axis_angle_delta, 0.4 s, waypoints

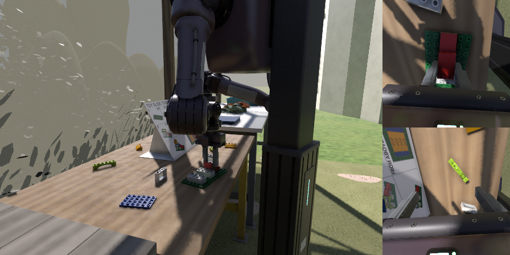R 391 -198 912, 0 0 -100, -93 -36 0, 110. L 194 7 788, 0 0 -100, -98 -18 0, 30. Base. Camera -368 704 1106, 68 -71 -19, -73 -69 -1

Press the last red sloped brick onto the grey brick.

right position: 0.0 0.0 0.0
left position: 0.1 -0.1 -0.4; rotation: -0.07 0.04 1.00 0.3; gripper: 0.0
base: 0.0 0.0 0.0
